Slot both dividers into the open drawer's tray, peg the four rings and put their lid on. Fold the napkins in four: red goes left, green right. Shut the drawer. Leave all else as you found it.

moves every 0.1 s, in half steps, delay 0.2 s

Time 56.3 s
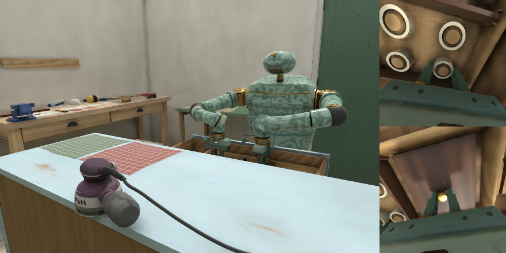C514 R530623543500600501417500556023e509567611 L580626520502600498556501583042e648557503

hold
L501498502
R501484502 L501482502
R501460502 L501452502
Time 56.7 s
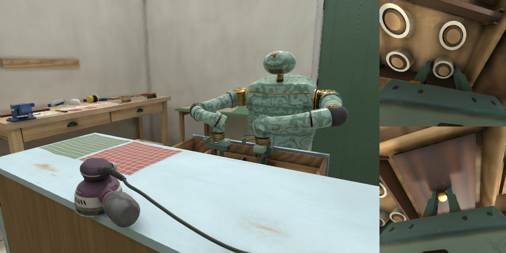C514 R530623543500600501417500556023e509567611 L580626520502600498556501583053e648558503

R502438499 L507430495
R502432499 L516424482
R518442490 L529430461500502500500e540464487
R541462473 L542444442500504500500
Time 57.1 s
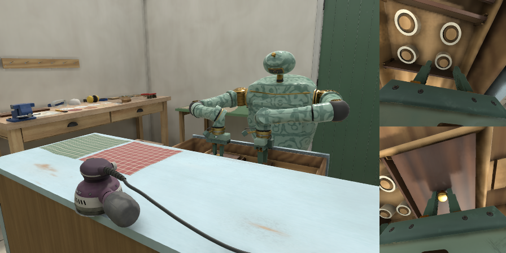C514 R530616543500600500417500556023e508563610 L580617520501600498556501583053e649552502

R559480461 L550452430500506500500
R568494455 L553454427500506500500
R571498452e541510438 L553454427500506500503
R572498451498500501500 L553454427
